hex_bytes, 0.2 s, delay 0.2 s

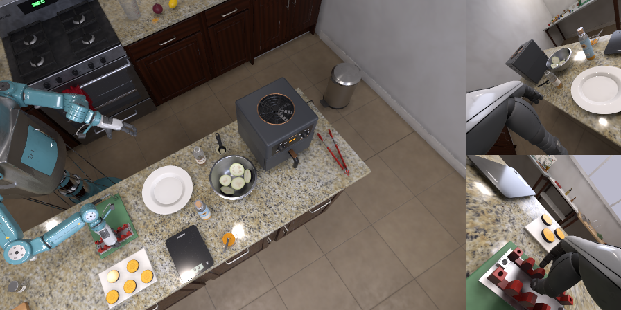R -670 1377 218, -8 100 -2, 50 3 -87, 15, tips 15 25 124, 15 68 126, 6 43 70. L -606 1119 655, 0 100 0, -99 0 -12, 96, tips 15 12 123, 21 -106 124, 4 -106 125. Base. Camera 1418, -7 90 43, 100 8 0

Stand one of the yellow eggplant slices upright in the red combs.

7EB7F5701800800800D6C800800800800800800800800800800800800800800800000800800800800800800800800800800800800
